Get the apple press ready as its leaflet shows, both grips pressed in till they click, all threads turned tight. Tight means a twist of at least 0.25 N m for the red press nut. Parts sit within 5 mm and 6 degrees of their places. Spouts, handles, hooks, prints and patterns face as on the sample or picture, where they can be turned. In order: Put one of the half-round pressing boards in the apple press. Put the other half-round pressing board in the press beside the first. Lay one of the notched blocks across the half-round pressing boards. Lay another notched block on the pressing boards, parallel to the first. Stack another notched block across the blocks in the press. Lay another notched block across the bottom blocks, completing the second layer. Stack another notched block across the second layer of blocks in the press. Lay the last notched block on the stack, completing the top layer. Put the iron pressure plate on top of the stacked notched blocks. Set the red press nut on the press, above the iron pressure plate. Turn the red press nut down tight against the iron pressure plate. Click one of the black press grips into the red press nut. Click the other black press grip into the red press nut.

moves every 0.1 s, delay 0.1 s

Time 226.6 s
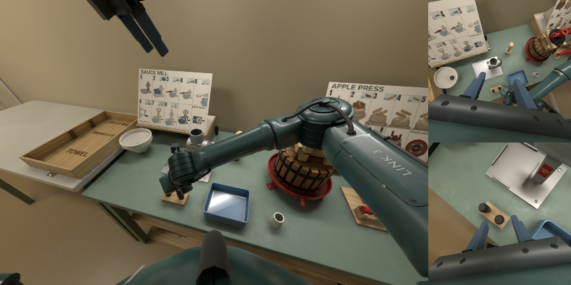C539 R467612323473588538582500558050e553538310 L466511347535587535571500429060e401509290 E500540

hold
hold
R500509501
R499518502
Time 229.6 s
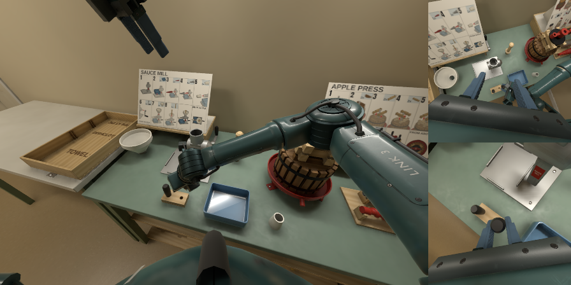C539 R474610327473588538582500558024e560536310 L466512348535587535571500429060e400509290 E500540

R538459510
R539460510
R540461511
R540462510e540480481
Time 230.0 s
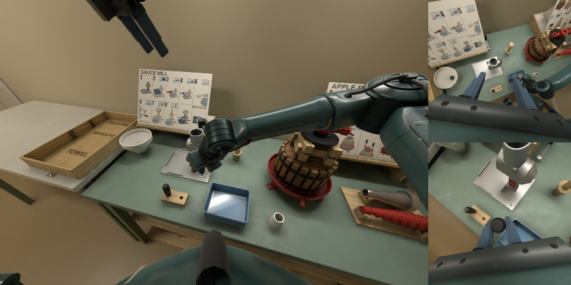C539 R490592331473588538582500558024e578525306 L466511348535587535571500429060e400509290 E500540

R541463511e540482478
R542464511e539487476
R543466511e536492475
R544466512e535494474
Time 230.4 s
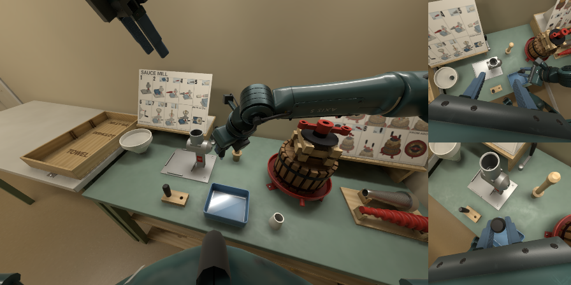C539 R507577336473588538582500558024e595518297 L466512348535587535571500429060e400509290 E500540

R544467512e531497475
R545469512499500500500e528499475
R546469512e526500475
R547472512e522501477
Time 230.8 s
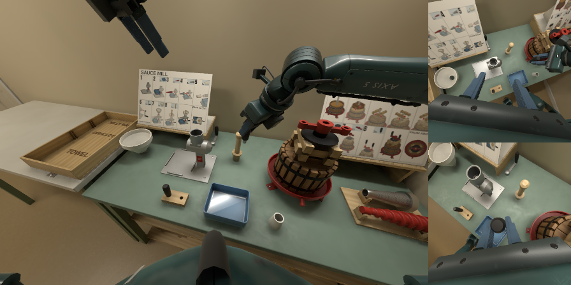C539 R524564340473588538582500558024e609517286 L466512347535587536571500429060e400509290 E500540

R548473513
R549476513
R550477513
R551482513
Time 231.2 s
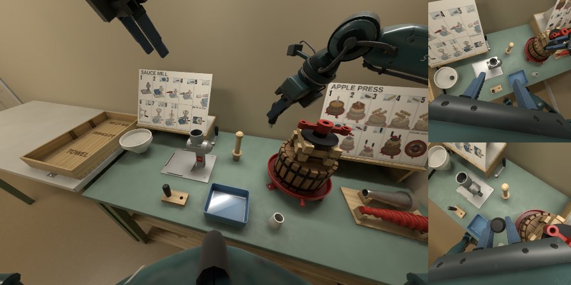C539 R546551346473588538582500558024e617518277 L466512348535587536571500429060e400509290 E500540

R550486513500500500500
R544494512
R537501510
R526508507
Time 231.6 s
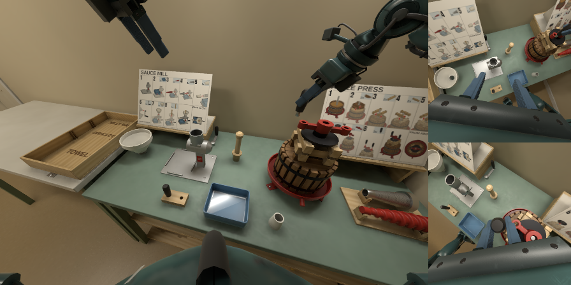C539 R567545351472588538582501558024e622521271 L466512348535587535571500429060e400509290 E500540

R516511504e504503494
R506508502
hold
R500500500
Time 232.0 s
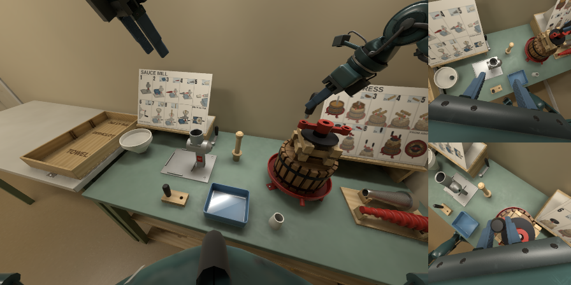C539 R575548354473588538582500558024e623522269 L466512348535587535571500429060e400509290 E500540

hold
R500501500
R500502500501500501500
R501504501502499501500
R502505500
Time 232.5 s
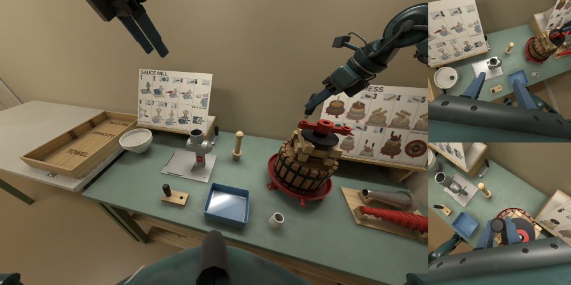C539 R575549354472588539582500558024e624523269 L466512348535587535571500429060e400509290 E500540

R501505500
R500507500
R500509500
R500510500
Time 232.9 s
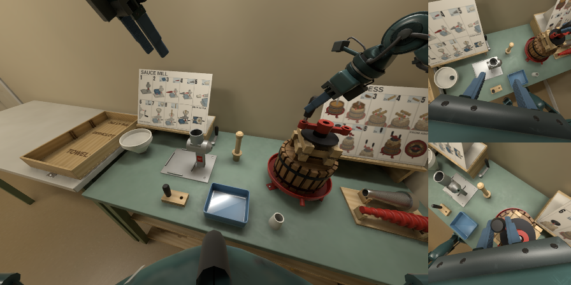C539 R575552354472588539581500559024e624524268 L466512348535587535571500429060e400509290 E500540

R500509500
R500512500
R500516500
R500520500
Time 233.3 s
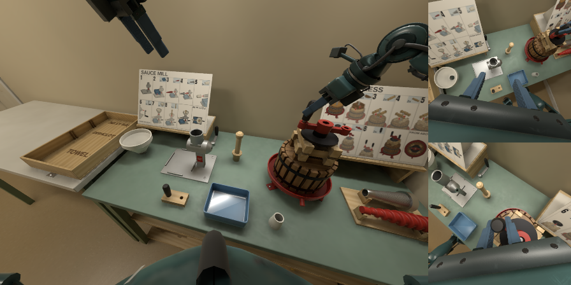C539 R575555354471587540581500558024e625526267 L466512348535587536571500429060e400509290 E500540

R500521500
R500521500
hold
hold
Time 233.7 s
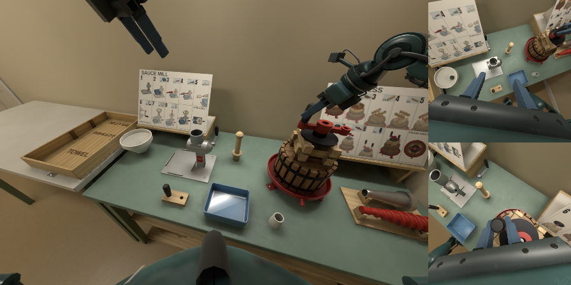C539 R575557354471586542581499558024e626527267 L466512348535586536571500429060e400509291 E500540

hold
R501509500
R501501500
R500499500
R500498500
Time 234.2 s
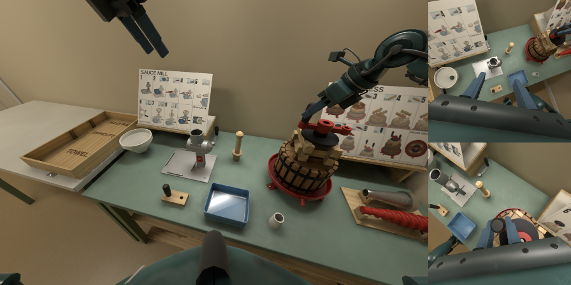C539 R575556354471587540581500559024e626527267 L466512348535587535571500429060e400509290 E500540

hold
hold
R501497499
hold
R500500500
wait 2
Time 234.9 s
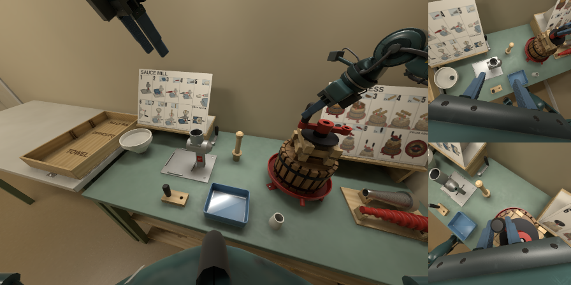C539 R575556354472588539581500559024e625526267 L466512347535587535571500429060e400509290 E500540

hold
R500500500500500500516
hold
hold
hold
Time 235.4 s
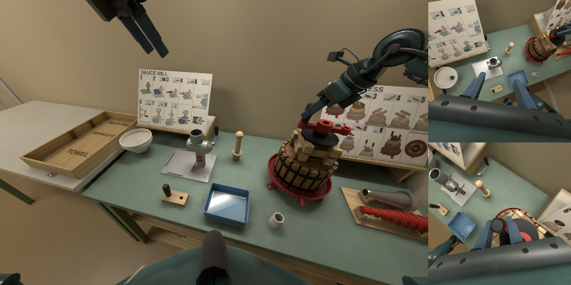C539 R575556354472587539581500558034e625526268 L466512348535587535571500429060e400509290 E500540

R500500499
R502493497
R504485495
R505480493
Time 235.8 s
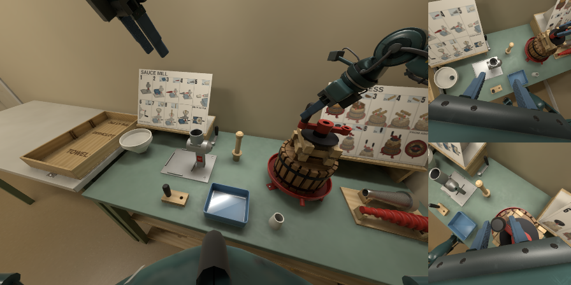C539 R575556354472588539581500559040e625526267 L466512348535587535571500429060e400509290 E500540

R506479492
R506478492
R505478492
R499475492
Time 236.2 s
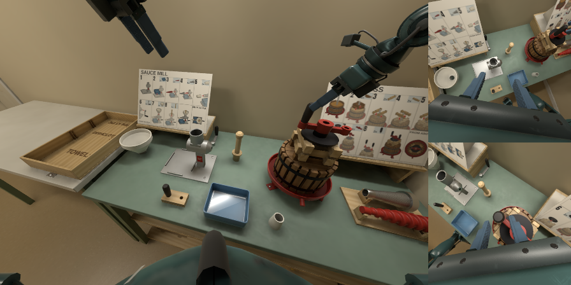C539 R577547350472587539581500559040e626524266 L466512348535587535571500429060e400509290 E500540

R490472492500500500510
R474482490500499500500
R458495488500498500500
R450510489500497500500e492492510
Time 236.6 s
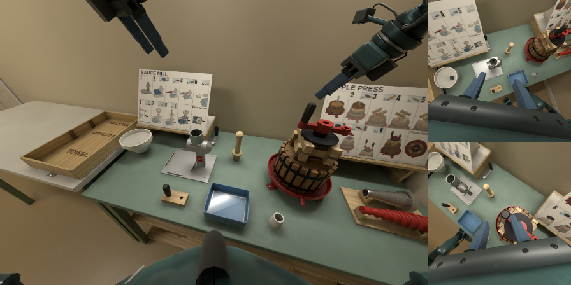C539 R573537347471587539581500559050e624521267 L466512348535587535571500429060e400509290 E500540

R447518490500496500500
R449523490500496500500
R450526491500496500500
R451528491500495500500
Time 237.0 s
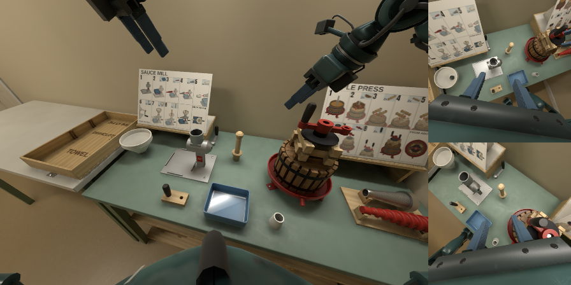C539 R551543342470588538578500563050e621518272 L466511348535587535571500429060e400509290 E500540

R451529492499495500500
R452530492499496500500e480496523
R452531492500496500500
R453531492500496500500
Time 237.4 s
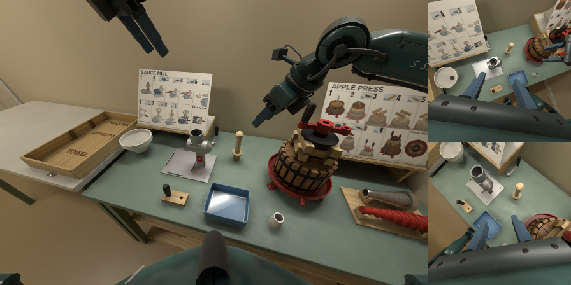C539 R530555338468588535574500568050e613518282 L466511348535587535571500429060e400509290 E500540

R453531493500496500500
R453532493500495500500
R454532493500495500500
R454533493500496500500e463506525
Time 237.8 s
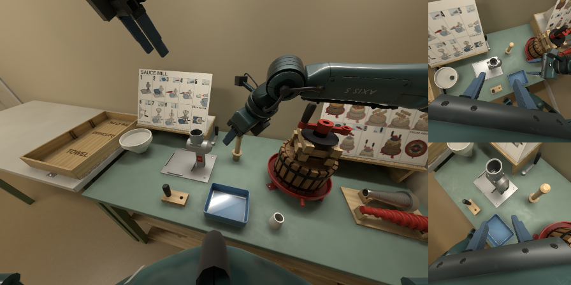C539 R511569335466588533569500572050e601519293 L466511348535587535571500429060e400509290 E500540

R454533494500496500500e461507523
R454533494500496500500
R454533493500496500500
R454534493501496500500
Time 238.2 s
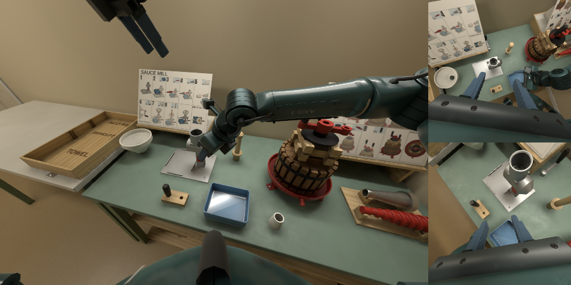C539 R491583332464588530565500576050e584522303 L466512348535587535571500429060e400509290 E500540

R455534493501496501500
R455535494500496501500
R456535494500496500500e455520507
R459533495500497500500
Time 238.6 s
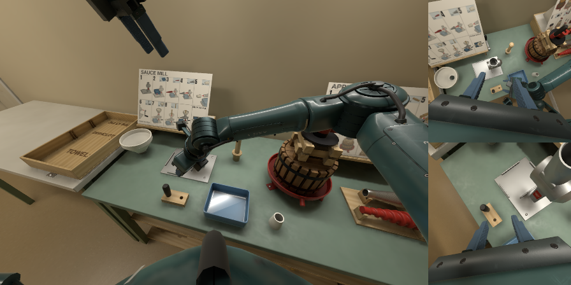C539 R471598329462588528560500580050e566531309 L466511348535587535571500429060e400509290 E500540

R463531495500498500500
R471526496
R481519498
R491511499
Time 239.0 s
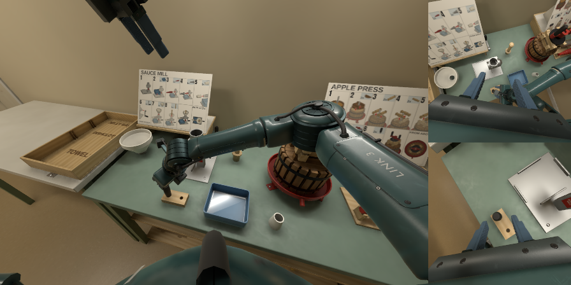C539 R456611327462589526557500582050e549540310 L466512348535587535571500429060e400509290 E500540

R497504500
hold
hold
R499508501
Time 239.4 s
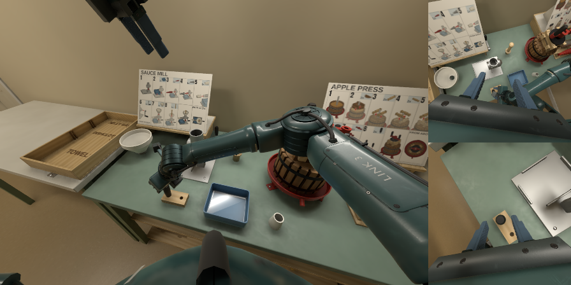C539 R453614326462588527557500582050e547542310 L466512348535587535571500429060e400509290 E500540

R498517502
R498522502
R498521501
R498519501
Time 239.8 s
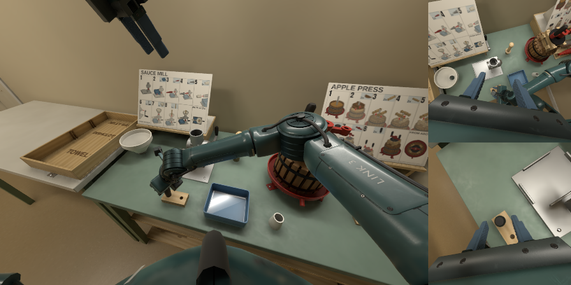C539 R453619327462588527557500582050e545546309 L466512348535587535571500429060e400509290 E500540

R498517501
R498515502
R499513502
R499508501
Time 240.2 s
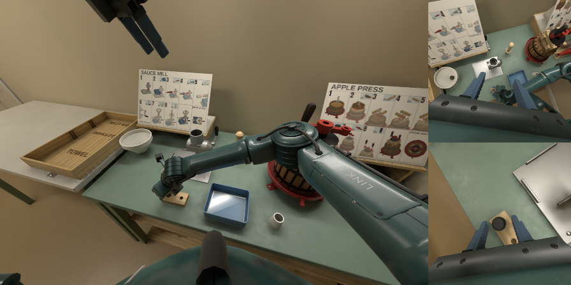C539 R452627328462588527557500582050e543551308 L466512348535587535571500429060e400509290 E500540

hold
hold
R500500500500499500460
R500500500500499500460
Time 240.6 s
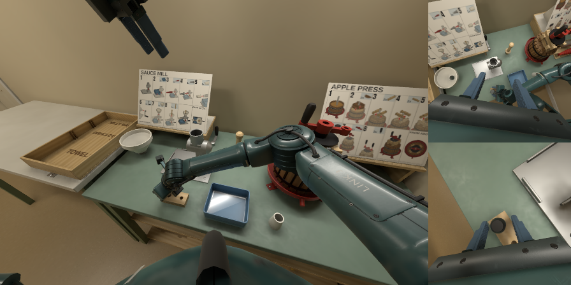C539 R451629328461588527557500582050e543552308 L466512348535587535571500429060e400509290 E500540

R500500500500500500460
R500499500500501500461
hold
hold
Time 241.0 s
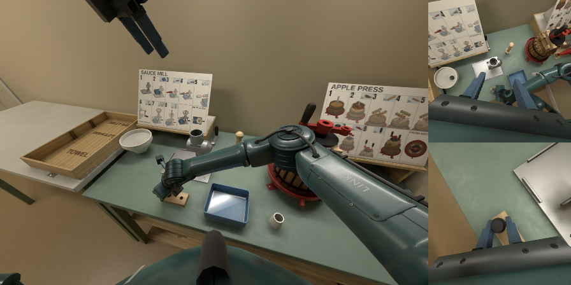C539 R451629328461588526557500582026e543552308 L466512348535587535571500429060e400509290 E500540

R500500500
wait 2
R500492500e501493501
R500484500e503487502
R501478499e503483503
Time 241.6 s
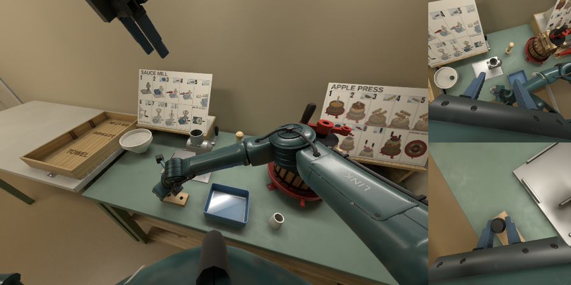C539 R451627328461588527557500582024e543551308 L466512348535587535571500429060e400509290 E500540

R504476498e506484503
R511472497
R520470495500501500500
R529468492500502500500
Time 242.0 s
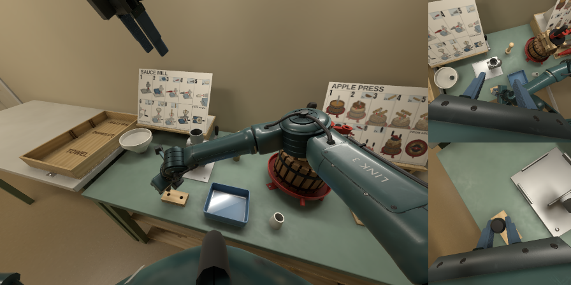C539 R455615327461588527557500582024e546543310 L466511347535587535571500429060e400509290 E500540

R536465491500504500500
R541465492500505500500
R543465493500506500500
R545466495499507500500e542473491
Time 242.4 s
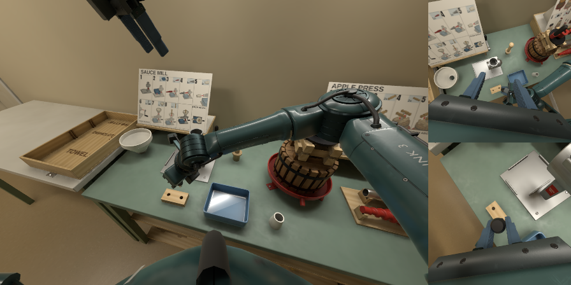C539 R468602324463588529561500579024e561533310 L466511348535587535571500429060e400509290 E500540

R545467496499507499500
R547469497500507499500
R547469498500507500500
R548469499500507500500
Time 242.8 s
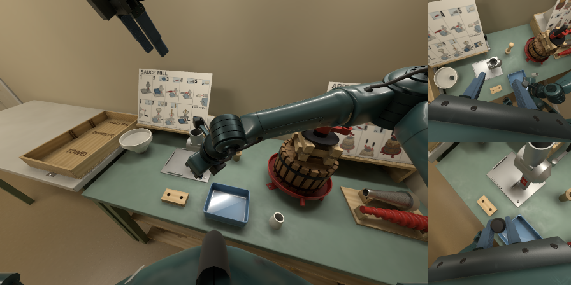C539 R490587322466588533570500572024e580523305 L466511348535587535571500429060e400509290 E500540

R548470500499507500500e544485474
R548471502499508500500
R549471503500508499500
R549472504500507499500
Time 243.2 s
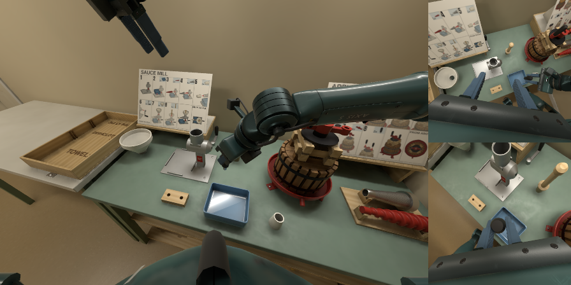C539 R510574322470588536577500564024e599518294 L466511347535587536571500429060e400509290 E500540

R549473505500507500500
R550473506499507500500e535501463
R550473506499507500500e530502464
R549474508500507500500e526505466
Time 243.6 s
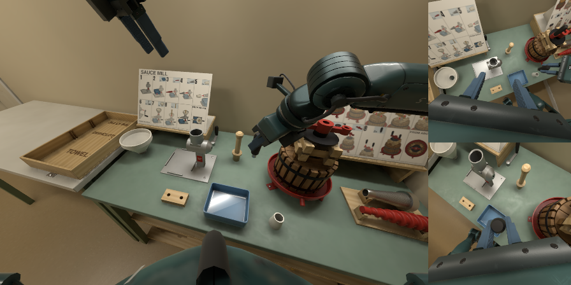C539 R530563324473588539583500556024e615517280 L466511348535587535571500429060e400509290 E500540

R550475509500508500500e521507469
R550477510500508499500e518508472
R550477510500507499500e515508475
R549478512500507500500e512507478
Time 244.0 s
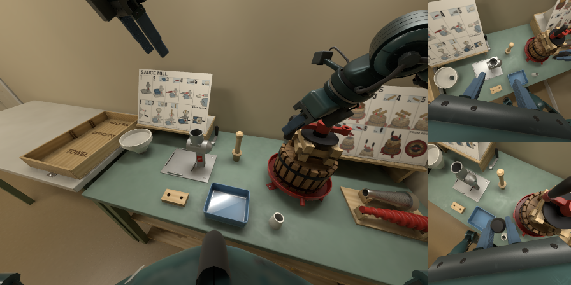C539 R552552328478588542589500546024e625520266 L466512348535587535571500429060e400509290 E500540

R550479513500507500500
R551481514500507500500
R552483515500507500500
R552486517500507499500
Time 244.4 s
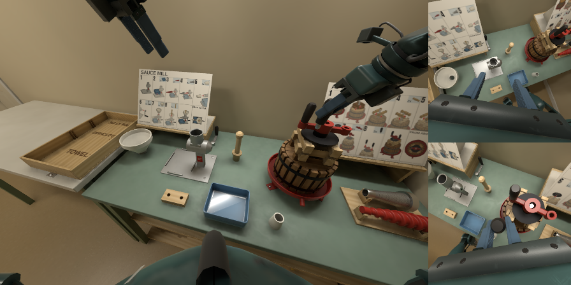C539 R573544334482588544593501537024e629524258 L466512348535587535571500429060e400509290 E500540

R551489518500507499500
R549494519500506500500
R547500519500505500500
R537510516
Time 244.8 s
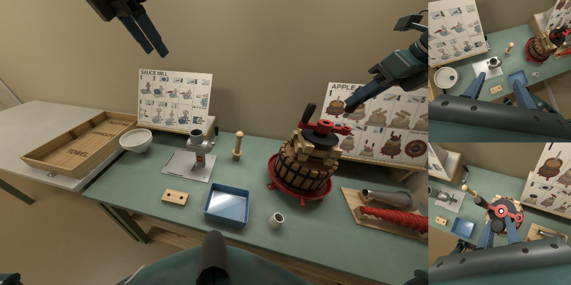C539 R595540341486588545596501529024e630526255 L466512348535587536571500429060e400509290 E500540

R527517512501502499500
R516519507e502503495
R507517503
R501509501
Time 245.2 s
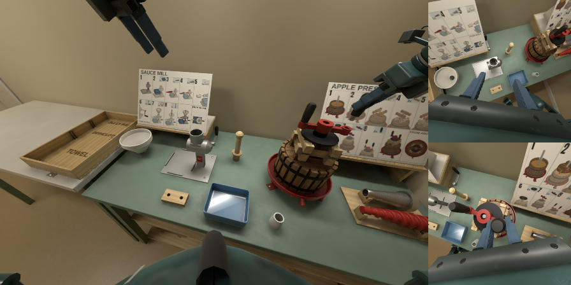C539 R605546346488588545596500526024e631527254 L466511348535587535571500429060e400509290 E500540

R500504500
hold
hold
R499502499
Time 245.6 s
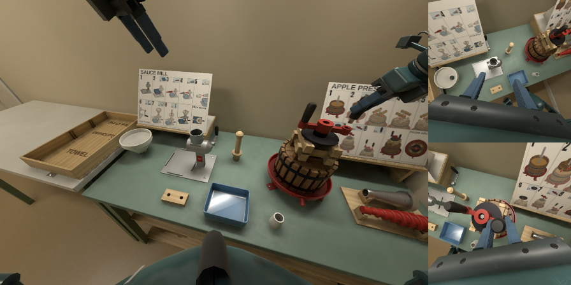C539 R605548346488588546596500526024e631528253 L466511348535587535571500429060e400509290 E500540

R498504498
R499505498
R500505499
R500507500
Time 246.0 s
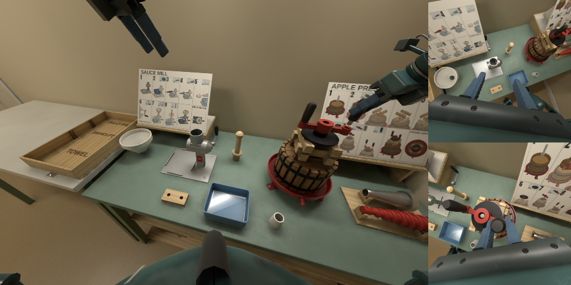C539 R605550345488588546596500526024e631529253 L466511348535587535571500429060e400509290 E500540

R500509500
R500510500
R500510500
R500512500
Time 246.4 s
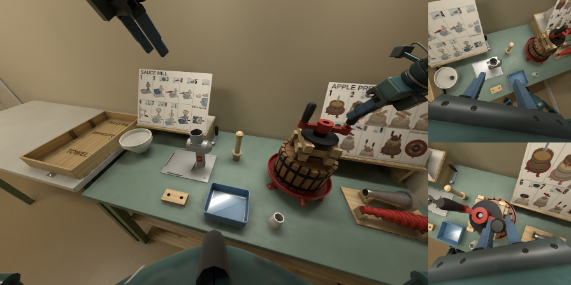C539 R605553345488588546596500526024e632530252 L466511348535587535571500429060e400509290 E500540

R500516500
R499520500
R499520500
R500521500
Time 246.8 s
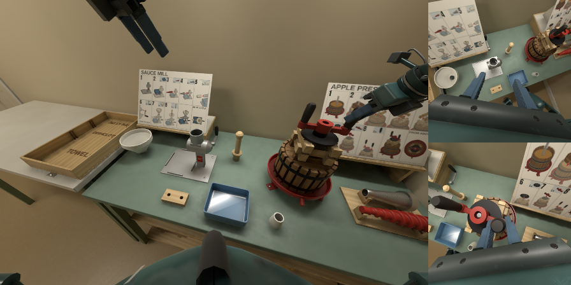C539 R605556346488587548597498526024e632531251 L466511348535586536571500429060e401509291 E500540

R500520501
hold
hold
R500508501
R500501501
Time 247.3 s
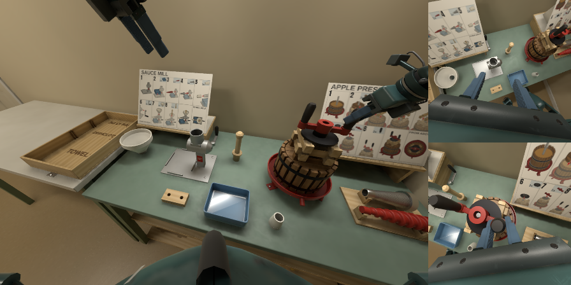C539 R605556346488587548597499526024e633532251 L466511348535586536571500429060e401509291 E500540

R499499501
R499497500
hold
hold
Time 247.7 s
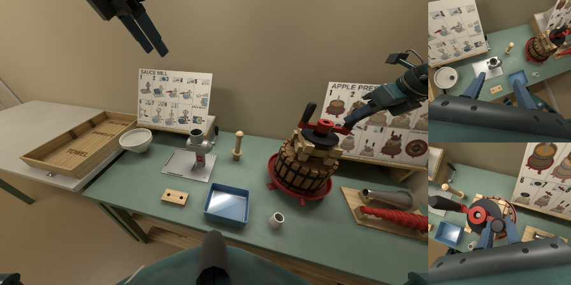C539 R605556345488588546596500526024e632531251 L466511348535587535571500429060e400509290 E500540

R500499500
hold
hold
hold
R500500500
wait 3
R500500500500500500516
hold
hold
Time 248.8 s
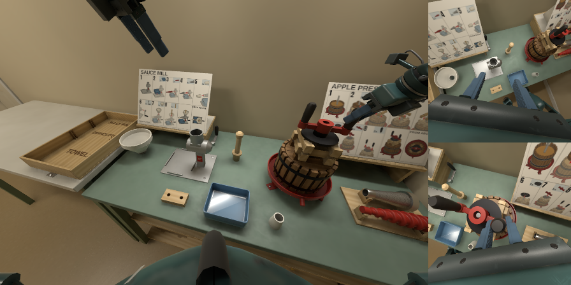C539 R605556345488588546596500526031e632531251 L466511348535587535571500429060e400509290 E500540

hold
hold
R500495498
R501486495
R502480492
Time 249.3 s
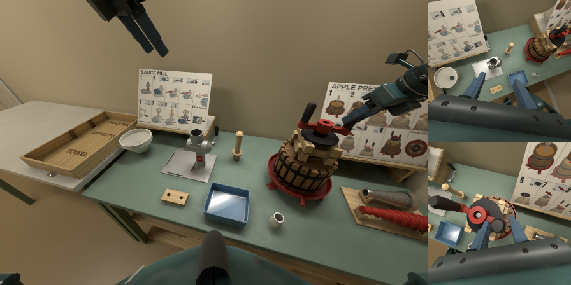C539 R605556345488588545596500526040e632531251 L466511348535587535571500429060e400509290 E500540

R502479491
R502480491
R502480492
R499478494
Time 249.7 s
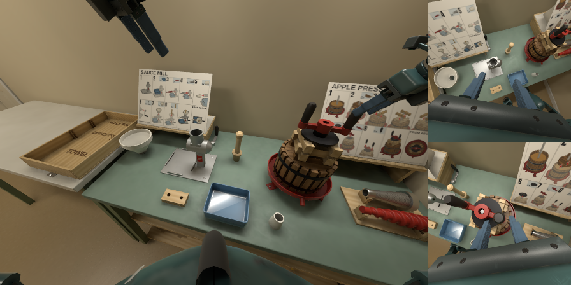C539 R606547342488588546596500526040e632530251 L466511348535587535571500429060e400509290 E500540

R493474497501500501520
R485472501502500501500
R478469504502501500500
R478474505
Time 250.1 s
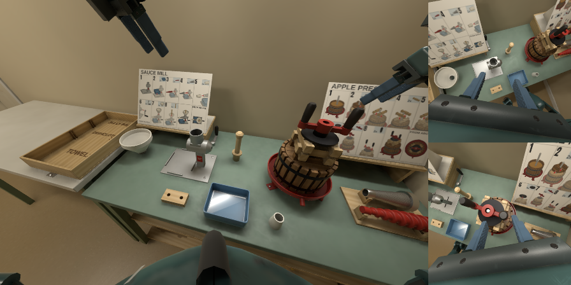C539 R603537340487587547596500526055e631527253 L466511348535587535571500429060e400509290 E500540

R482486505501501500500
R489495504
hold
hold
